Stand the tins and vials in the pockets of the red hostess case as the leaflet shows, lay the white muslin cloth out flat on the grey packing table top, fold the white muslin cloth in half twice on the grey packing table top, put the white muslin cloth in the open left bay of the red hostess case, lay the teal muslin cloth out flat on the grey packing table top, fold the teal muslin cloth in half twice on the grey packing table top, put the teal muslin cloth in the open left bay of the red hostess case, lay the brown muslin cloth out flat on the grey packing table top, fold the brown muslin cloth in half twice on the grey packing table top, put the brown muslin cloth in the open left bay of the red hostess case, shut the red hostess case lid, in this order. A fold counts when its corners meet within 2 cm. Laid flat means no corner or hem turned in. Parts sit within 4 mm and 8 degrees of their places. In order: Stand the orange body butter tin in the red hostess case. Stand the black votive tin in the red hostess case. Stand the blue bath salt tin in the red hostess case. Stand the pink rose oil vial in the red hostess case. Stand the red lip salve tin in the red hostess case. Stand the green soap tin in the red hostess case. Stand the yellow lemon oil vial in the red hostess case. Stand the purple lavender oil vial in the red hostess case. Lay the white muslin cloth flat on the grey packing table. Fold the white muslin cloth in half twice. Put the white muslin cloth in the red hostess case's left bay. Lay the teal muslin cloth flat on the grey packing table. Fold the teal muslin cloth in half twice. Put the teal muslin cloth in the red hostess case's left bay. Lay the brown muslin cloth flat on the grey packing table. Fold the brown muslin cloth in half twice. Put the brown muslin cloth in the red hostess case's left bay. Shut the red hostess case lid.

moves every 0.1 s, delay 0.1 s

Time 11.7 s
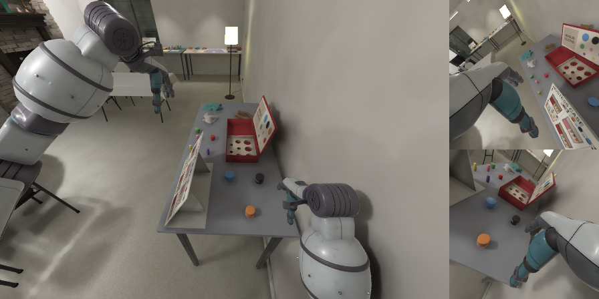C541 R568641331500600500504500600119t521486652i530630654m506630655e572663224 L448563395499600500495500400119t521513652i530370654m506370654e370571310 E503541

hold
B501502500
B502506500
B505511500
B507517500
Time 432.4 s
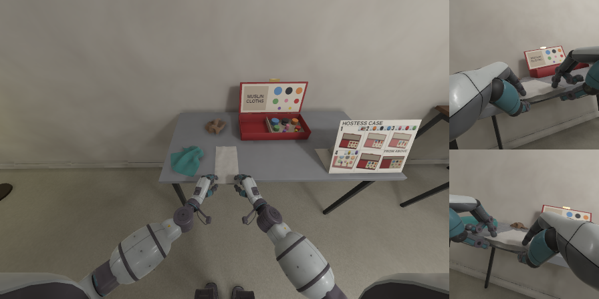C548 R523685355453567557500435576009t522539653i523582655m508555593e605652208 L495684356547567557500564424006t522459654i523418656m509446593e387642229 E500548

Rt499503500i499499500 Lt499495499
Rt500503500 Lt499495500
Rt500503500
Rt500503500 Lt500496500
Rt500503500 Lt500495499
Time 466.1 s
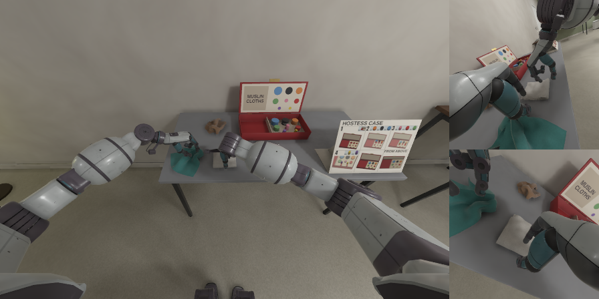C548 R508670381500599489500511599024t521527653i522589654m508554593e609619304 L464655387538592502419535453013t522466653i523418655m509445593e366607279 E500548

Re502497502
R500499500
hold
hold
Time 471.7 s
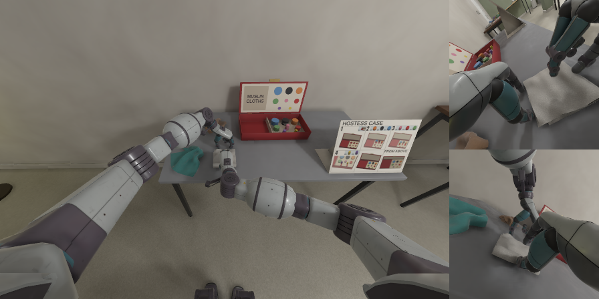C548 R507675386501583556500444583024t521527653i522589654m508554593e612630288 L507680420500600500400500500035t521480653i521405655m509445593e432603328 E500548

R499496493492500500500
R499496492490500500500e503493507
R499496491489500500500 L500501500
R499498493488500500500
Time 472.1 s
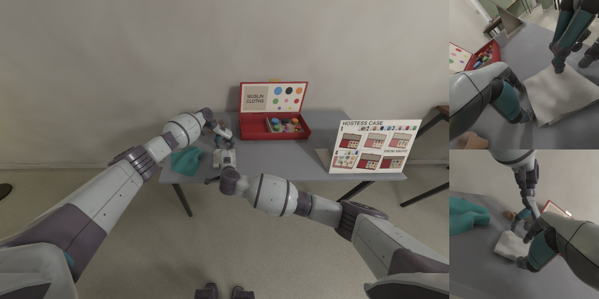C548 R507674383500589546500454589024t521527653i522589654m508554593e613628290 L507680420499600500400499500035t521480653i521404654m509445593e432603328 E500548

R499499495488500500500
R498499496488500500500
R499500497488500500500 Li500501501
R499500498487500500500e497492512
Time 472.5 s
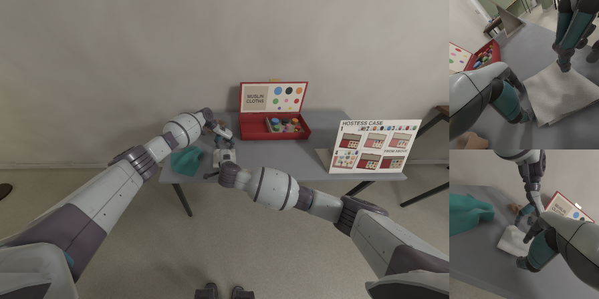C548 R506674380500595530500470595024t521527653i522589654m508554593e613626292 L507680420499600500400499500035t521480653i521404654m509445593e432603328 E500548

R498500499488500500500
R498501499488500500500
R499503499488500500500
R499502500490500500500
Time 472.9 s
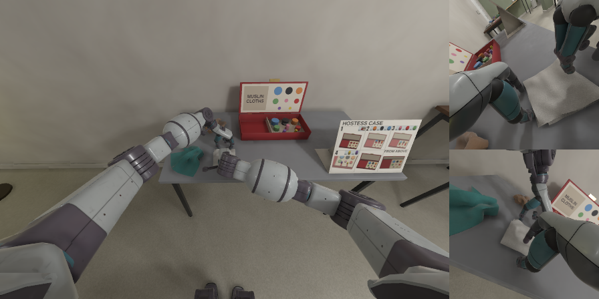C548 R505674378500599515500485599024t521527653i522589654m508554593e611624297 L507680420500600500400500500035t521480653i521404655m509445593e432603328 E500548

R499503500492500500500
R499503500494500500500
R499501501496500500500
R500500500497500500500
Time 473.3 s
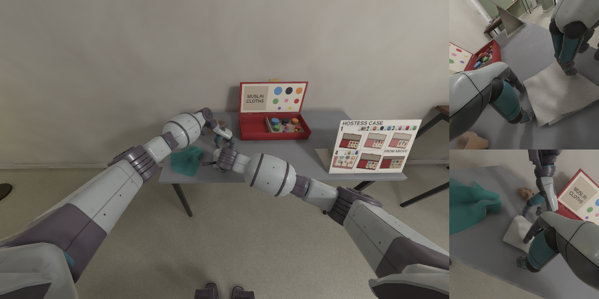C548 R505675378500600502500498600024t521527653i522589654m508554593e609623299 L507680420500600500400500500035t521480653i521404655m509445593e432603328 E500548

R500500500 Li501500499
hold
hold
R500503500e501498501
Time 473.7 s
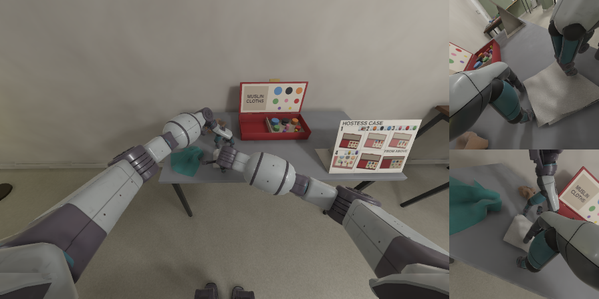C548 R505675377500600500500500600024t521527653i522589654m508554593e609623300 L507680420499600500400499500035t521480653i522405654m509445593e432603328 E500548

R500506500 Li499500501
R501506500
R500505498
R500503496
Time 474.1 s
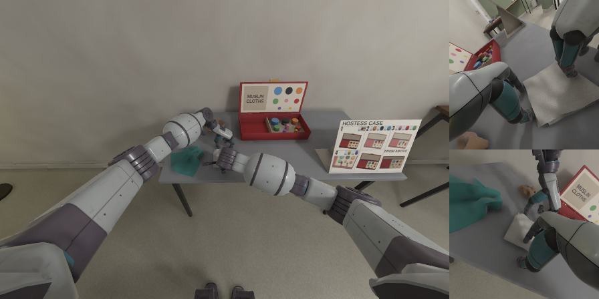C548 R505677377500600500500500600024t521527653i522589654m508554593e609623300 L507680420499600500400499500034t521480653i522405655m509445593e432603328 E500548

R500502494
R500501494 Li500499500
R500501493
R500501493
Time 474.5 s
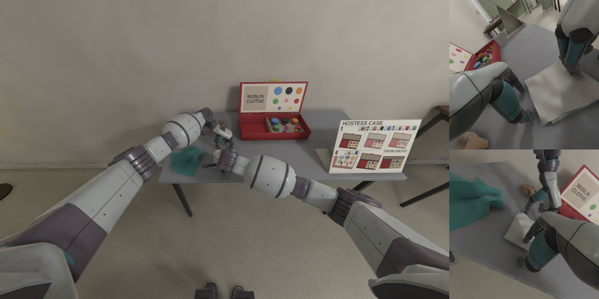C548 R505678375500600500500500600024t521527653i522589654m508554593e609623299 L507680420500600500400500500034t521480653i522405655m509445593e432603328 E500548

R500501493
Li499499499
hold
hold
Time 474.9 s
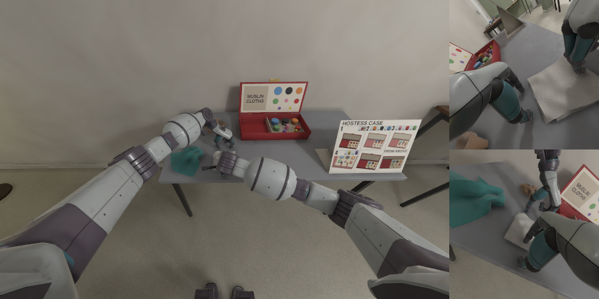C548 R505678373500600500500500600024t521527653i522589654m508554593e610624297 L507680420500600500400500500035t521480653i521404654m509445593e432603328 E500548

hold
R500494500 L500499500t500498500i500501501
R500487498501500500500 L500497500t500495500i501504501
R502480493502500500500e508494501 L500494500
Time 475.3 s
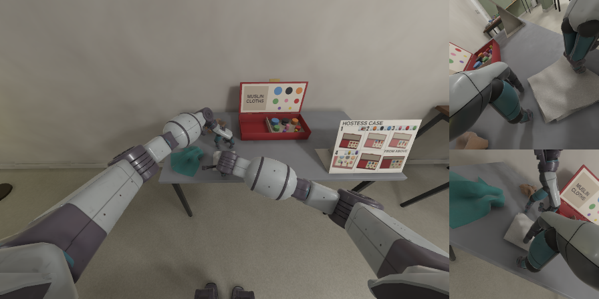C548 R505677372500600500500500600024t521527653i522589654m508554593e610624297 L507680420499600500400499500034t522479653i521404655m509445593e432603328 E500548

R505478486504500501500e513495497 L500492499t500495500i501505500
R509481479508500503500e521498486 L500491496t500497499i500504499
R512487472511500504500 L500491494t500491498i500510498m500500497
R516491470513499504500 L500492492t500501500i500501500m500501500e487498498
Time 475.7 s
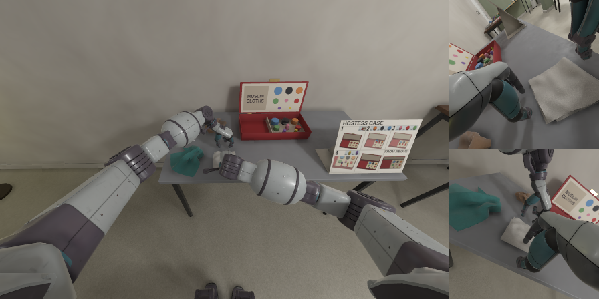C548 R507668366497600509500491600024t521527653i522589654m508554593e616622295 L507677419499600500400499500025t522473653i522410654m509445593e429603327 E500548

R516496469513499504500 L500495490t500497500i500503500m500501500
R517500469513499504500 L499499489t500503501i500497501m500500502
R518501469513499505500 L499500489
R519501468513499505500e530497460 L499501489
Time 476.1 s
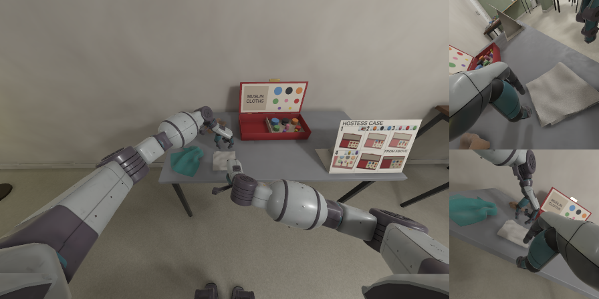C548 R514665354491595528500472596024t521527653i522589654m508554593e628623281 L507675415499600500400499500022t522472653i522412655m509446592e424603326 E500548

R519502468513498504500e529494462 L500503489
R517502473512498503500e524494466 L500505492
R514503478510498503500e519494471 L500507495
R511503484507499502500 L500505499
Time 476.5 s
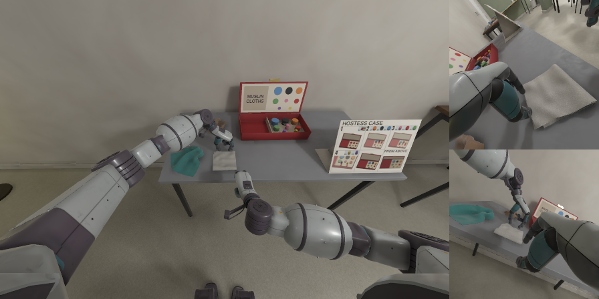C548 R521665343485588545500455589024t521527653i522589654m508554593e640622265 L507676411499600500400499500024t522473653i523411655m509446593e420605324 E500548

R508503489504499501500 L500504500
R503502494502499501500
L500502500
hold
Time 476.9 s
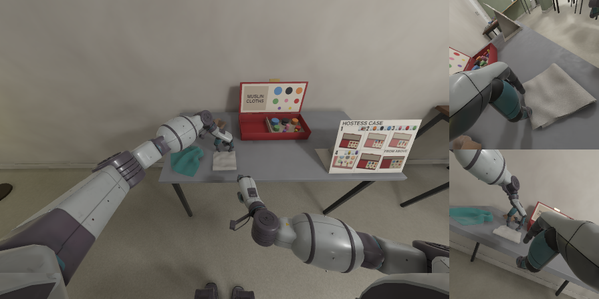C548 R524666339483585549500450587024t521527653i522589654m508554593e644620258 L507677411499600500400499500024t522473653i523411655m509446593e420605323 E500548

hold
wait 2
L500503500
L500506499
L500507499
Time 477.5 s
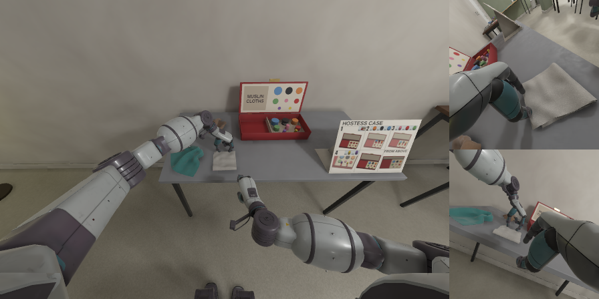C548 R524666339483585549500450587024t521527653i522589654m508554593e645620258 L507678411499600500400499500024t522473653i523411655m509446593e421605323 E500548

L500505500
L500504501
L500505500i499500500
hold
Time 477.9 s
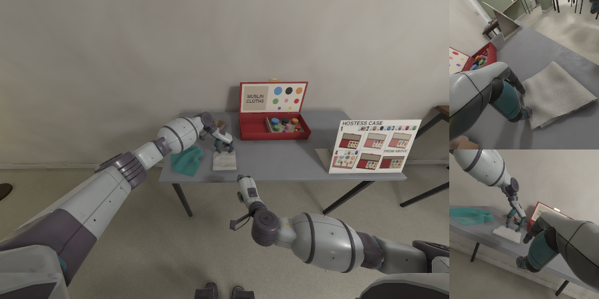C548 R524666339483585549500450587024t521527653i522589654m508554593e645620259 L507680411500600500400500500024t522473653i523411655m509446593e422606323 E500548

Lt499500500i499499500
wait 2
Lt500496500i500503500
Lt500495500i501504500
hold
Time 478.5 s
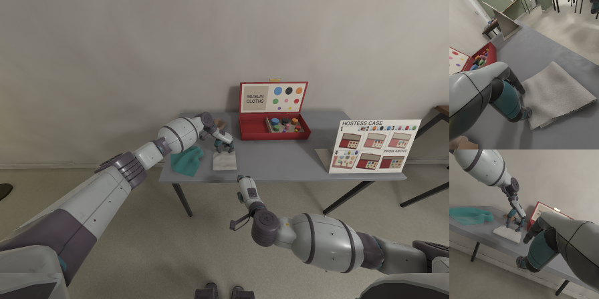C548 R524666339483585549500450587024t521527653i522589654m508554593e644620258 L507680411499600500400499500023t521473653i522412655m509446593e422606323 E500548

Lt500495500i500505500
Lt500495500
Li500505500
Lt500495500i501505500
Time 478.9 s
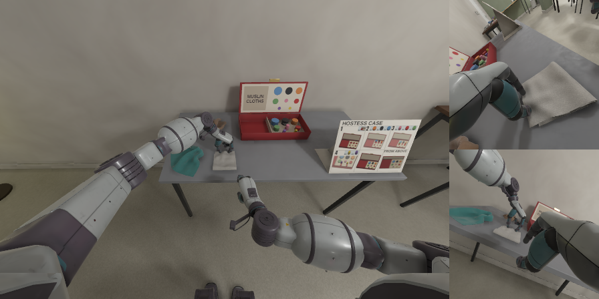C548 R524666339483585549500450587024t521527653i522589654m508554593e644620258 L507680411499600500400499500017t521468653i523416655m509446593e422606323 E500548

Lt500495500i500505500
Lt500495500i500505500
Lt501495500i501506500
Lt501494500i501506500
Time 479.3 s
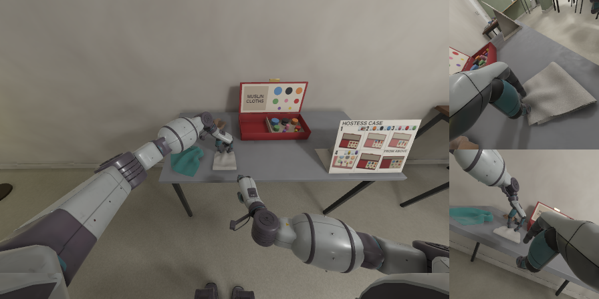C548 R524666339483585549500450587024t521527653i522589654m508554593e644620258 L507680411500600500400500500010t521464654i523421655m509446593e422606323 E500548

Lt500494500i501506500
Lt500494500i501506500
Lt500494500i501507500
Lt500494500i501507500
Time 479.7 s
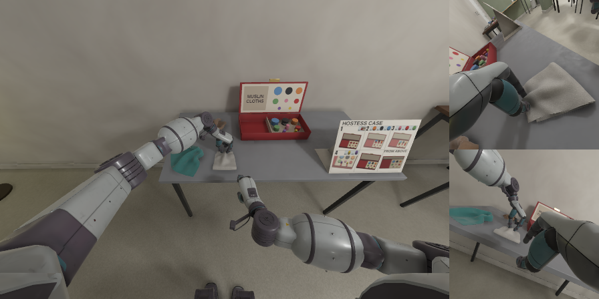C548 R524666339483585549500450587024t521527653i522589654m508554593e644620258 L507680411500600500400500500002t521458654i524427656m509446593e422606323 E500548

Lt500493499i501508499
Lt500492499i501508498
Lt500496499i500504499
Lt501492498i501508498m500500499
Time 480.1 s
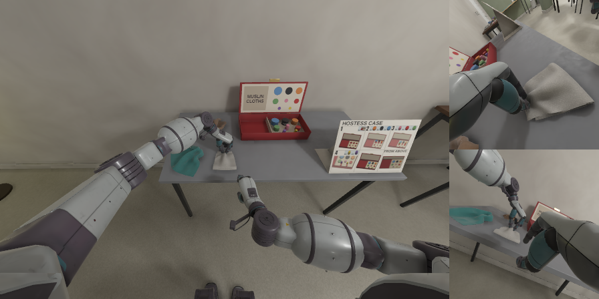C548 R524666339483585549500450587024t521527653i522589654m508554593e645620258 L507680411500600500400500500000t521455654i525432656m509446593e422606323 E500548

Lt502487496i502512496m500501496
Lt502485495i503515495
Lt502485495m500500496
Lm500500496
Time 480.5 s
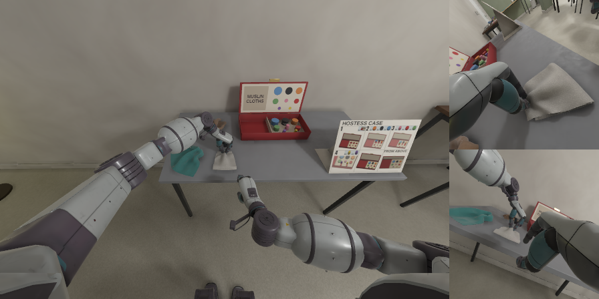C548 R524666339483585549500450587024t521527653i522589654m508554593e644620258 L507680411499600500400499500000t521454654i525433656m509446589e422606323 E500548

Lm500500496
Lm500500496
Lm500500496
Lm500500496
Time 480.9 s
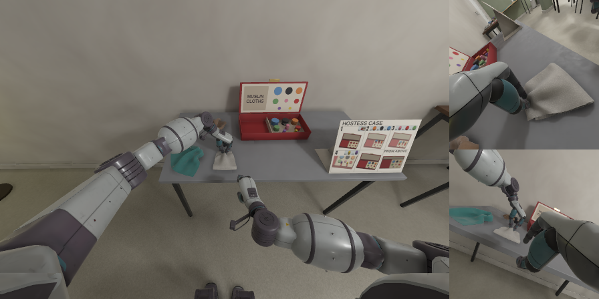C548 R524666339483585549500450587024t521527653i522589654m508554593e645620258 L507680411500600500400500500000t521454654i526433656m509446585e422606323 E500548

Lm500500496
Lm500499497
hold
Lm500498499
hold
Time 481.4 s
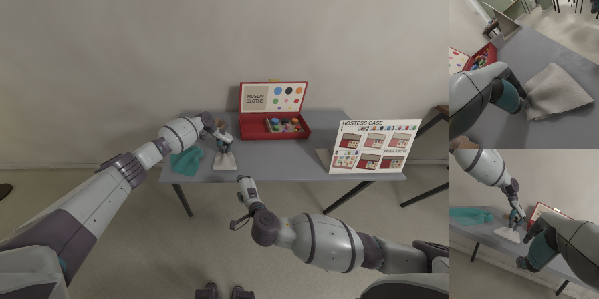C548 R524666339483585549500450587024t521527653i522589654m508554593e644620258 L507680411500600500400500500000t521454654i526433656m509445580e422606323 E500548

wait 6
L499503500
L499501499
L499497499
L499493499
L499489498
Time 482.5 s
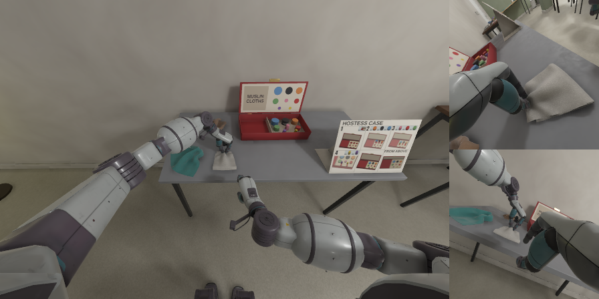C548 R524666339483585549500450587024t521527653i522589654m508554593e644620258 L507679410499600500400499500000t521454654i526433656m509444579e421606323 E500548

L500488496
L501488495
L500490496
L499495497
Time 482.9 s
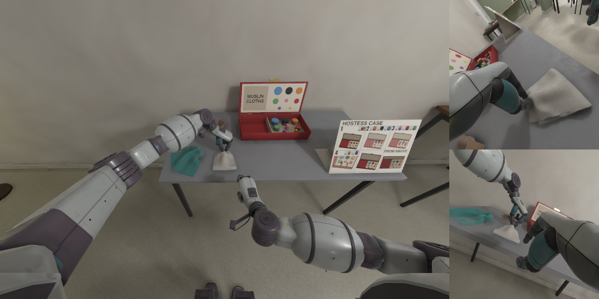C548 R524666339483585549500450587024t521527653i522589654m508554593e645620258 L507673409499600500400499500000t521454654i526433656m509444579e418605323 E500548

L499499499
hold
hold
hold
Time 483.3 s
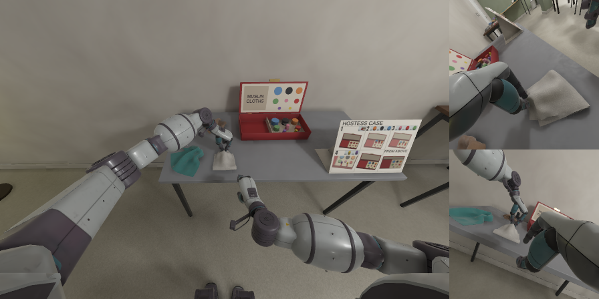C548 R524666339483585549500450587024t521527653i522589654m508554593e645620258 L507672409499600500400499500000t521454654i526433656m509444579e417605322 E500548

hold
L501502499
hold
hold
hold
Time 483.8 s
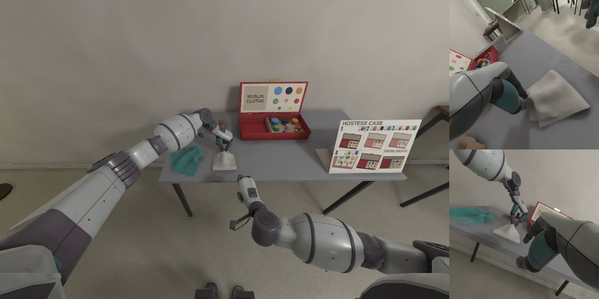C548 R524666339483585549500450587024t521527653i522589654m508554593e645620258 L507673409499600500400499500000t521454654i526433656m509444579e417605322 E500548

L500497499
L500494498
L500489496
L500487493
L499483491e487493499
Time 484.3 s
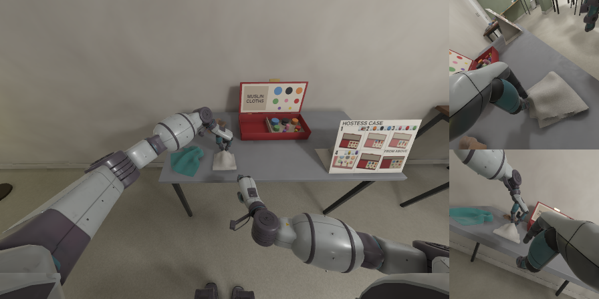C548 R524666339483585549500450587024t521527653i522589654m508554593e644620258 L507671408499600500400499500000t521454654i526433656m509444579e416604322 E500548

L499482490
L500481489
L500483487
L500483486
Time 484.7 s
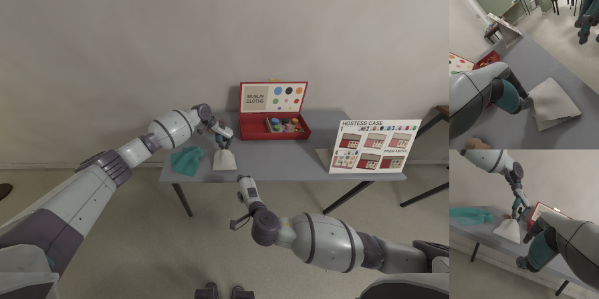C548 R524666339483585549500450587024t521527653i522589654m508554593e645620258 L507663404499600500400499500000t521454654i526433656m509444579e410602321 E500548

L500484484
L500486483
L500487482
L500488481
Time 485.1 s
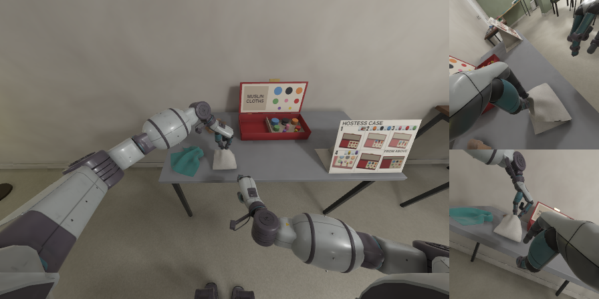C548 R524666339483585549500450587024t521527653i522589654m508554593e645620258 L507655397500600501400500500000t521454654i526433656m509444579e404601319 E500548

L499490481
L500492483
L500495486
L500497489
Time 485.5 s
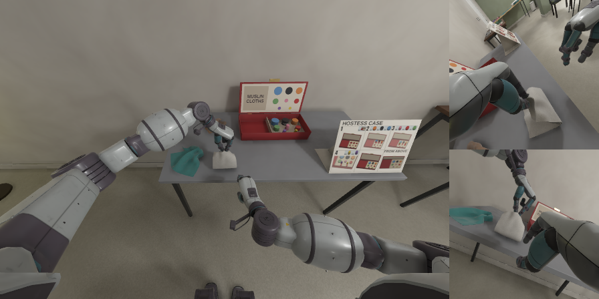C548 R524666339483585549500450587024t521527653i522589654m508554593e645620258 L507651389500600501400500500000t521454654i526433656m509444579e399600317 E500548

L500498493e495497499
L500499497
hold
hold
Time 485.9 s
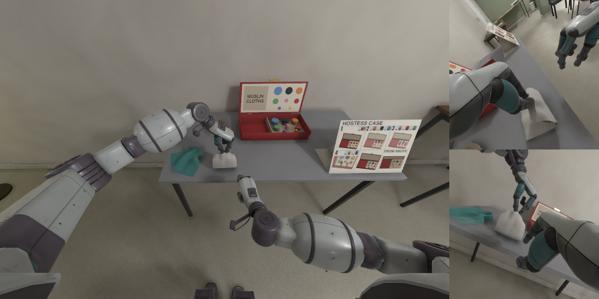C548 R524666339483585549500450587024t521527653i522589654m508554593e645620258 L507649386500600500400500500000t521454654i526433656m509444579e397600316 E500548

hold
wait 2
L500499500
hold
hold
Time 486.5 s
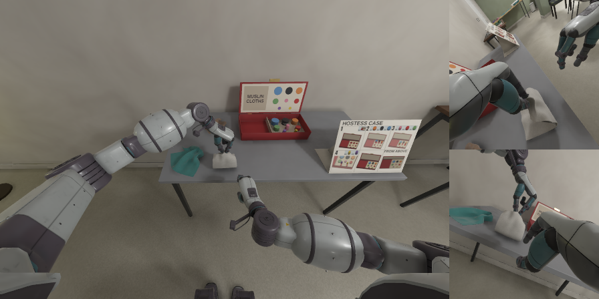C548 R524666339483585549500450587024t521527653i522589654m508554593e644620258 L507650385500600500400500500000t521454654i526433656m509444579e397600316 E500548

hold
L500500497
L500500494
L500501490
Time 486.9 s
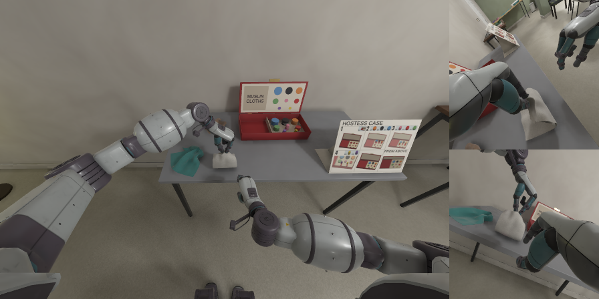C548 R524666339483585549500450587024t521527653i522589654m508554593e644620258 L507649385500600500400500500000t521454654i526433656m509444579e397600315 E500548

L500501487
L500501483
L500502482
L500504481
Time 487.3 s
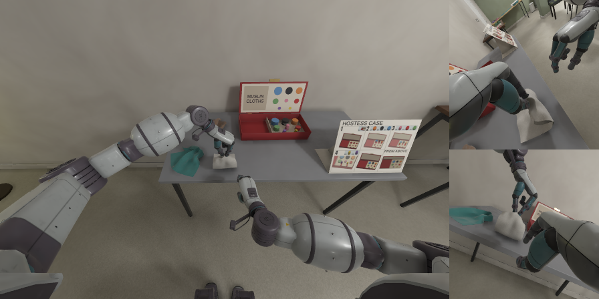C548 R524666339483585549500450587024t521527653i522589654m508554593e645620258 L507650379500600500400500500000t521454654i526433656m509444579e394601313 E500548

L500505482
L500506485
L500506489
L500506493
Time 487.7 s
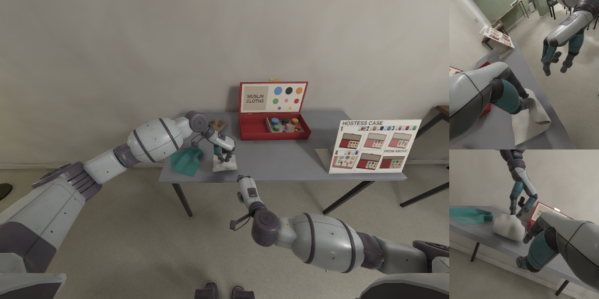C548 R524666339483585549500450587024t521527653i522589654m508554593e645620258 L507652372500600500400500500000t521454654i526433656m509444579e391602309 E500548

L500506496
hold
hold
hold
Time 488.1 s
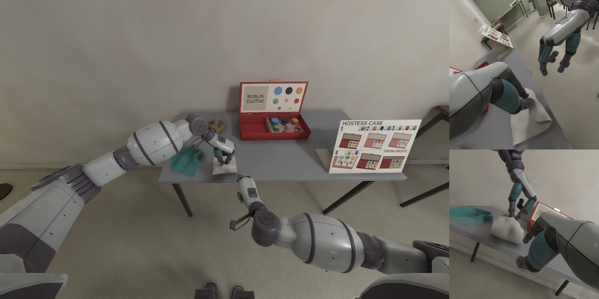C548 R524666339483585549500450587024t521527653i522589654m508554593e645620258 L507654370500600500400500500000t521454654i526433656m509444579e390604308 E500548

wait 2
L500500503
L500500507
L500499512
L500499515
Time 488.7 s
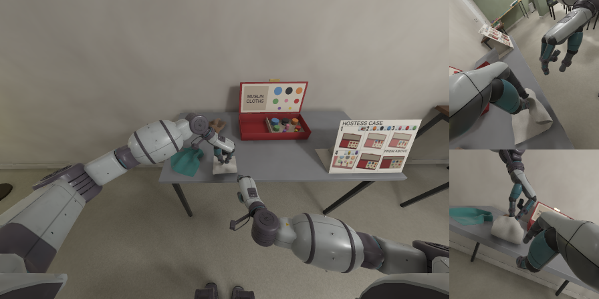C548 R524666339483585549500450587024t521527653i522589654m508554593e645620258 L507654372500600500400500500000t521454654i526433656m509444579e391604309 E500548

L500500519
L500501521
L500500522
L500501522e510495510
